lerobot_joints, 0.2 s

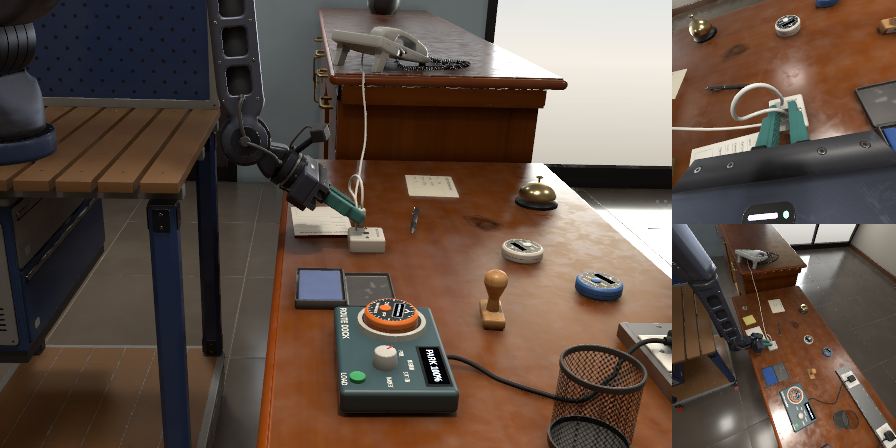R joints -74 43 -8 129 -28 -51 10, 342 581 802, 0 83 -56, 100 0 0, 14. Camera 1463 494 1209, -93 4 -36, 4 100 3
{"j1.pos": -73.8, "j2.pos": 43.4, "j3.pos": -7.7, "j4.pos": 128.7, "j5.pos": -27.6, "j6.pos": -50.6, "j7.pos": 10.5, "grip.pos": 12}

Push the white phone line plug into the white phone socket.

{"j1.pos": -73.9, "j2.pos": 44.1, "j3.pos": -7.4, "j4.pos": 127.4, "j5.pos": -27.3, "j6.pos": -49.9, "j7.pos": 10.6, "grip.pos": 0}
